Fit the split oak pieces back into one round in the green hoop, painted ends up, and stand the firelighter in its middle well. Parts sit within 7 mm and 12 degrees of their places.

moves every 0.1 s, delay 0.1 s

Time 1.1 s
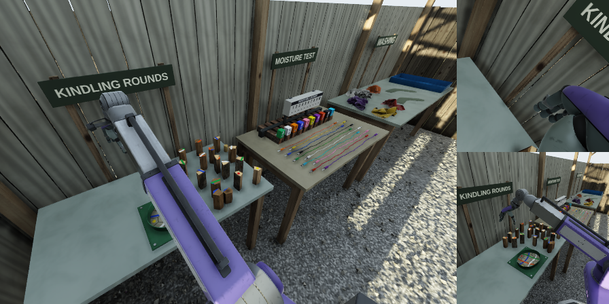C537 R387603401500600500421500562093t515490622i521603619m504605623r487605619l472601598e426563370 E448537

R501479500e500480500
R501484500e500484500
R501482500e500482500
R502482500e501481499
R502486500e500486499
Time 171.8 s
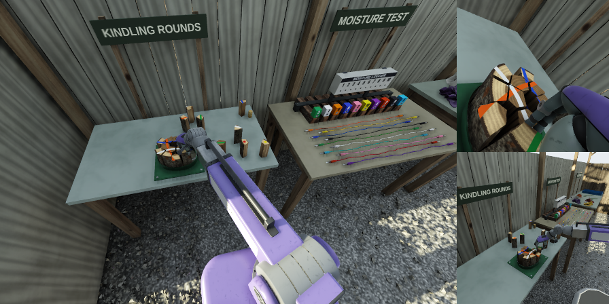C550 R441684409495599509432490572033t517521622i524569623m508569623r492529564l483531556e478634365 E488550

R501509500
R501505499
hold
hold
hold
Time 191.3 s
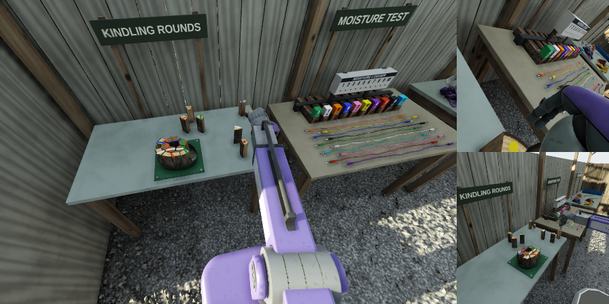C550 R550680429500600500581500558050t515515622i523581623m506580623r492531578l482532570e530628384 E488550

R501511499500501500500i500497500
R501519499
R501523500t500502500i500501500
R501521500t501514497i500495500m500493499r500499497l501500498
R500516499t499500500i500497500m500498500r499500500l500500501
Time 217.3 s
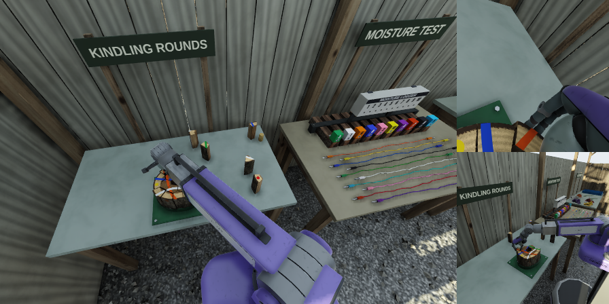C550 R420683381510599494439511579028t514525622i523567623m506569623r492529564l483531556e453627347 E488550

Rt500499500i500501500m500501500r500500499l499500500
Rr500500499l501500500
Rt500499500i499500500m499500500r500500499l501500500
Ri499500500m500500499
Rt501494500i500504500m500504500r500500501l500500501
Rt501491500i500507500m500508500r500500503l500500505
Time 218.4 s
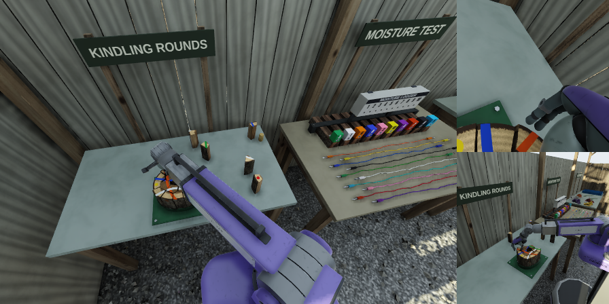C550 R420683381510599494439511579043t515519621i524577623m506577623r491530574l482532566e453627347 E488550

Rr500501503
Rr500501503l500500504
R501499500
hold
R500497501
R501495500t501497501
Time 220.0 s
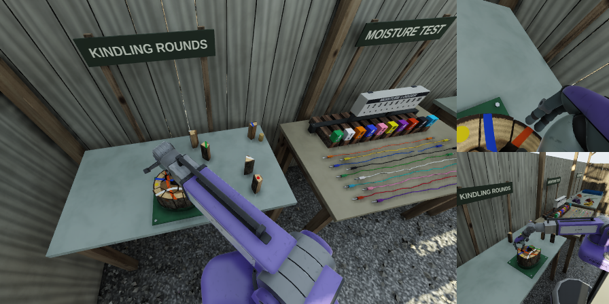C550 R423680379509599494439511579034t517527621i524576623m506576623r492532578l482532570e457625345 E488550

Rt496483502
R502500499t496481502
R502497499t496480502
R503493498t496480501
R503487498t496480501
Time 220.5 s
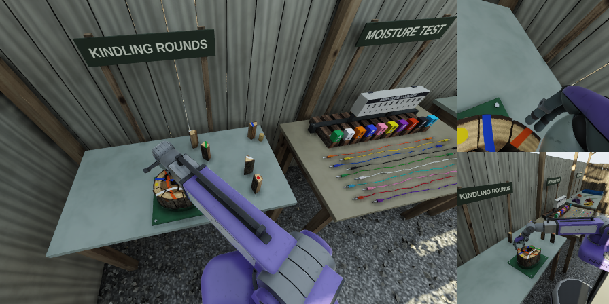C550 R424683378510599494440511579042t514519622i524576623m506576623r492532578l482532570e457628344 E488550

R502482499t501501500
R500482500t502510500
R501486500t503511500
R501492500
R501496500
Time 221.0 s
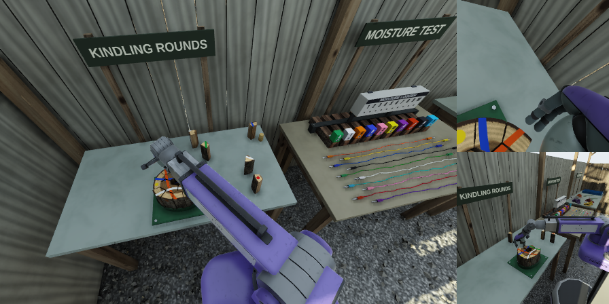C550 R424673379510599494439511579044t515517622i524576623m506576623r492532578l482532570e457619345 E488550

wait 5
R501500500
hold
hold
hold
R503499499501502500500t500497500i500503500m500503500
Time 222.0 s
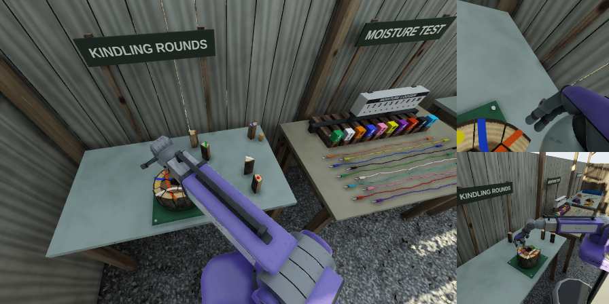C550 R424673379510599494439511579043t515518622i524576623m506576623r492532578l482532570e457619345 E488550

R506499499501505500500t500494500i500507500m500507500
R511499497502511500500t500494500
R516499496503515500500
R519499495504519499500
R520499495504520499500
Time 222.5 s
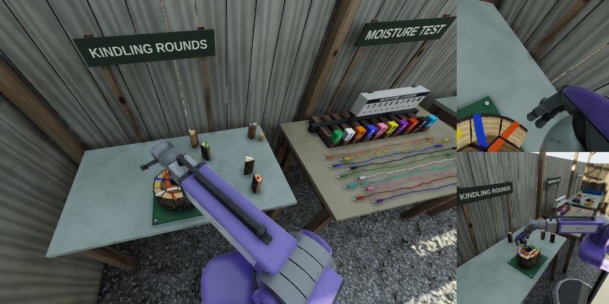C550 R428673378509599495451508587056t515512622i524583623m506583623r492532578l482532570e458619342 E488550

R519499495503520499500
R518499495503519499500
R514499497502515499500
R509499498502510499500
R505499499501505499500
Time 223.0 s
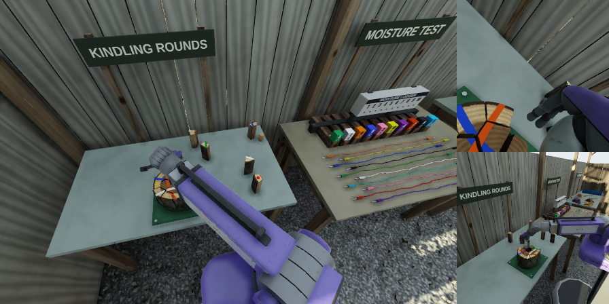C550 R435673376509600497479505598056t515512622i524583623m506583623r492532578l482532570e459620335 E488550

hold
hold
hold
R501503499
R501508499t500503500i500502500m500498500
R501516499i500498500m500497500
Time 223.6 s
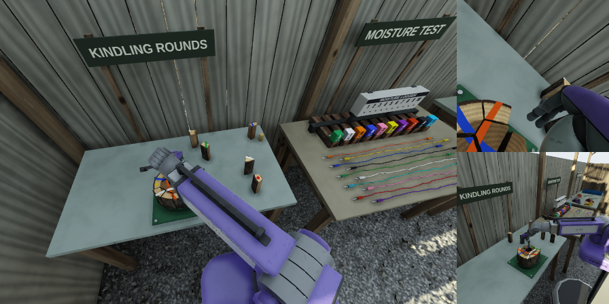C550 R436673376510599498481504598056t515512622i524583623m506583623r492532578l482532570e459620334 E488550

R501521500i500498500
R502522500i500499500
R502519500t500502500i500498500m500498500
R501513500t500506500i500494500m500495500
R501508500t500509500i500492500m500491500
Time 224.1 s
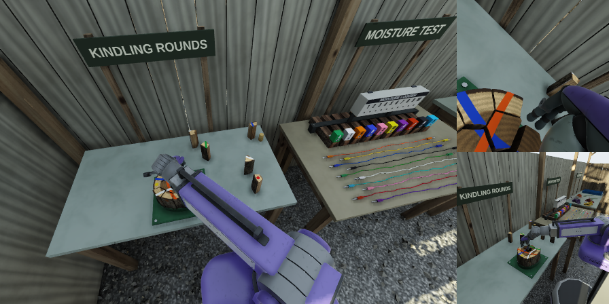C550 R436682376510599498481504598050t515516622i524581623m506579623r492532578l482532570e459627334 E488550

Rt500509500m500490500
Rt500502500i500494500m500494500
Rt500494499i500492499m500500499
Rt500506498m500494498
Rt501523493i499489498m500488496r500499496l501500498
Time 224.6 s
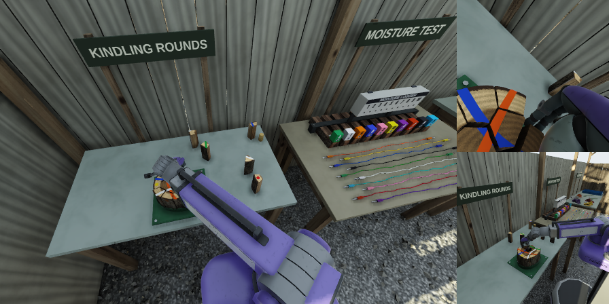C550 R436684376510599498481504598039t515517622i524570623m506573623r492532578l482532570e459629334 E488550

Rt503537487i498485497m499482494l502499496
Rt504539484i497482495m499480492r500499496
Ri497481495m499479492r500499496l502500496
Rt504537485r500499496l502500496
Rr500499496l501499496
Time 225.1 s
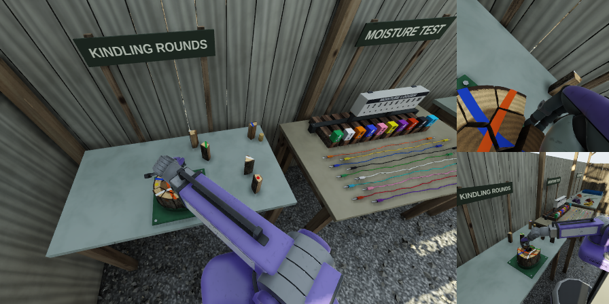C550 R436684376510599498481504598034t515521622i523569623m506572623r492530573l483531565e459629334 E488550

Rr500499496l500499496
hold
Rr500499496l501500497
R501498500r500499496
R501497500
R499496499500501500500r500500496l500501499
R497497497
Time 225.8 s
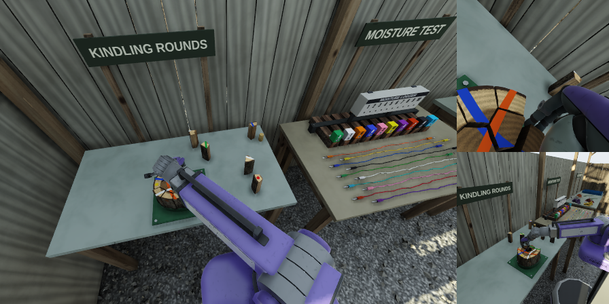C550 R436684376510599498481504598034t515521622i523569623m506571623r492528567l484530558e459629334 E488550

R496499497500502500500
R498501498
hold
hold
hold
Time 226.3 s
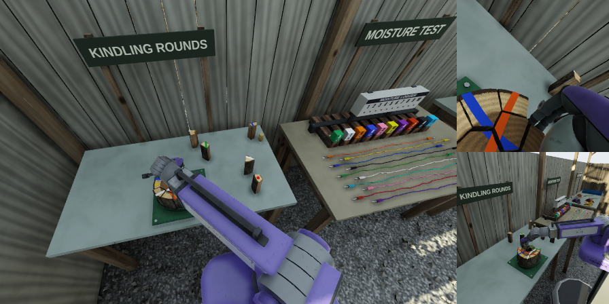C550 R435684375510599498483504599034t515521622i523569623m506571623r492528565l483531557e457629334 E488550

Rt502529490i499486496m499484494
Rt501510498i500495499m500494498r500500499
Rt500499500i500501500m500501500r500500501l500500501
Rr499500500l500500499
Ri499501500m500501500r500500499l500500499
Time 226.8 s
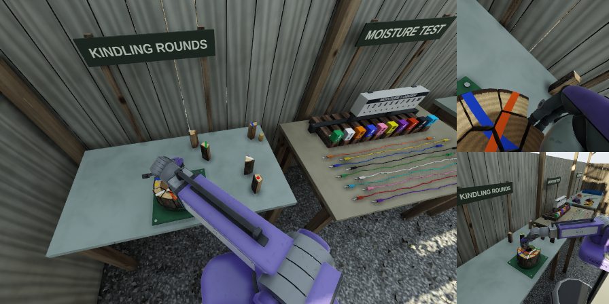C550 R435684375510599498483504599038t515519622i524571623m506573623r492528566l483531557e457629334 E488550

Rt500500499r500500499l501500500
Rt500498500i500503500m500503500l500500501
Rt500495500i500507500m500507500r500500503l500500502
Rt500494500i500509500m500508500r500500505l499500508
Rt500496500m500505500r499502508l500500506
Rt500499500m500501500l500501509
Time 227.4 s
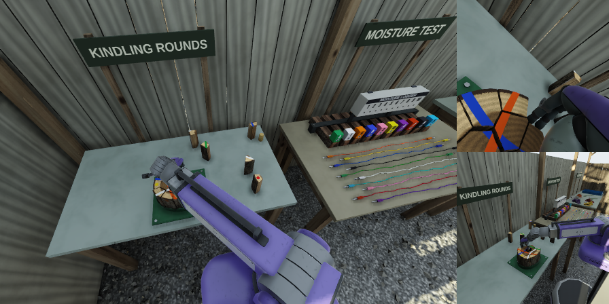C550 R435684375510599497483504599051t515514622i523579623m506581623r492528569l482531561e457629334 E488550

R501495500r500501503l500501505
R501488500t500501500r500501503l499502504
R501478500t500498500i501503500m500503500r500501503l500501502
R502471501500499500500l500501502
R506472508500496500500l500500503
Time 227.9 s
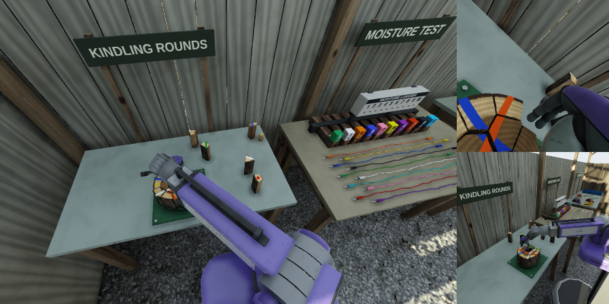C550 R435679375510599497483504599055t515513622i524582623m506583623r492531577l482532568e457626334 E488550

R512483518500492501500i500501500r500500501l500500503
R519493529500487502500l500500501
R525499537500483503500l500500501
R528500543500480503500
R530500546501479503500
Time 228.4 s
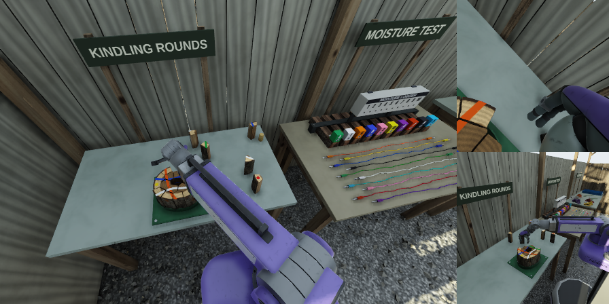C550 R442673387508600499465504594057t515512622i524584623m506584623r491531578l482532570e466620342 E488550

R530500545501479503500
R530500545501479503500
R530501545500479503500
R530501545500479502500
R530501545500480502500
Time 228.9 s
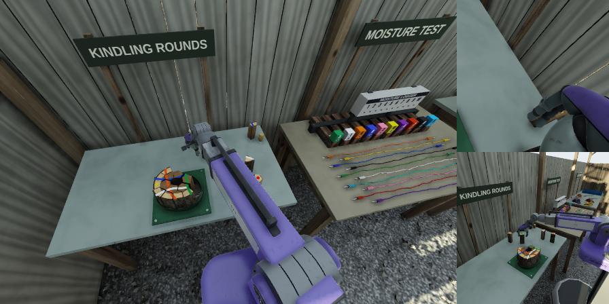C550 R454674408503600500436502577057t515512622i524584623m506584623r491531578l482532570e483621364 E488550

R528500543499480502500
R524500536499483502500
R517500526500488502500
R510499514500493501500
R505499505
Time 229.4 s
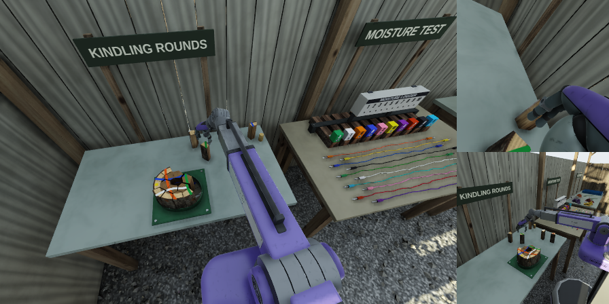C549 R474676426500600500419500559057t515512622i524584623m506584623r491531578l482532570e505625387 E488550

hold
hold
hold
R500503497
R499508496t500502500i500498500m500498500
R499515496t500504499
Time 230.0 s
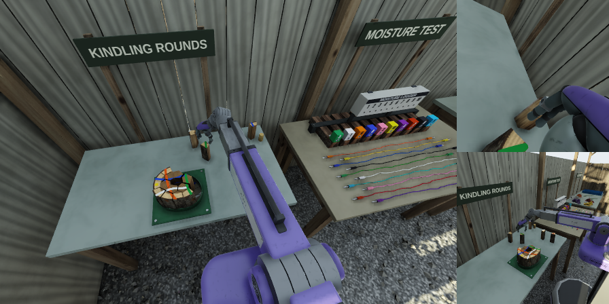C550 R465675426500600500417500556057t515512622i524584623m506584623r491531578l482532570e498623390 E488550

R500520498t501515498i499493500m500493499r500499497l501500498
R501520499t500501500i500499500m500499500r500500499l501500501
R501518499t500506499i500495500m500495499r500500498l501500499
R501513499t499493501i500499500m500499500r500501501l500500502
R501507500t500494501i500495500m500495500
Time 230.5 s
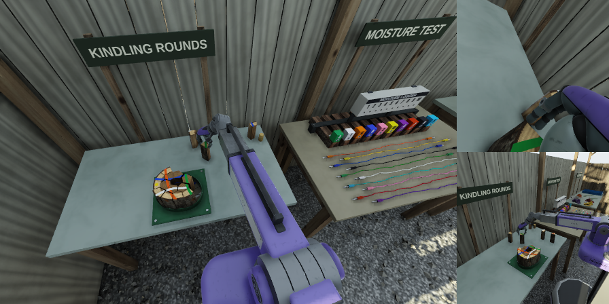C550 R465684425500600500417500556044t515520621i524578623m506578623r492531577l482532569e497630389 E488550

Ri500493500m500493501
R501500499i500490500m500491500
Rt500499500i500494500m500495500
Rt500502500i500496500m500497500
Rt501518497i499493499m500493498r500499497l501500498
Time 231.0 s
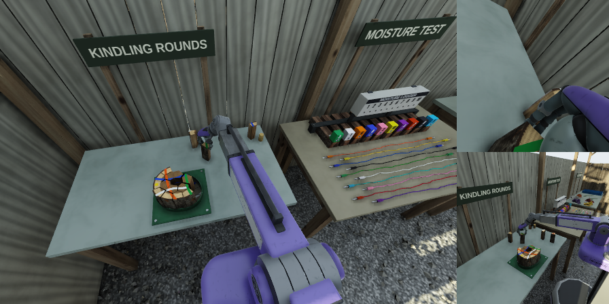C550 R465685425500600500417500556042t515512622i524570623m506570623r492532578l482532571e497632389 E488550

Rt502532492i498486497m500487495r500499496l502499496
Rt504538487i498480495m499483493r500499496
Ri498479494r500499496l502499496
Rt504538486i497476493m499480492r500499496l502499496
Rr500499496l501499496
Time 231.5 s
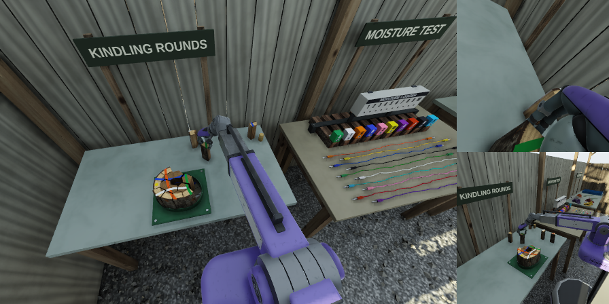C550 R465685425500600500417500556037t515517622i524570623m506568623r492530574l483530565e497632389 E488550

Rt504538486r500499496l501499496
Rr500499496
Rr500499496l501500498
R501496499r500499496
R501490499
R501477500r500500496l500501499
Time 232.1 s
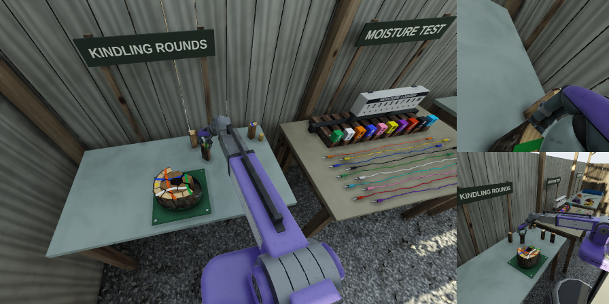C550 R465685425500600500417500556037t515517622i523570623m506567623r492529568l484529560e497631389 E488550

R501461500
R501449500
R501443499r499500497l500501499
R501443499
R500444499
